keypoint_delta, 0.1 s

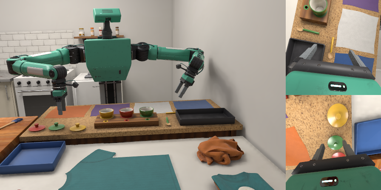R -451 402 1284, 0 100 -1, 5 -1 -100, 61. L 208 373 1475, -50 86 -3, -5 1 100, 110. Base. Camera 503, -1 25 97, 100 3 0

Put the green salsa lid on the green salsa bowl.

R469515495501499495501500505 L500500500 B500500500
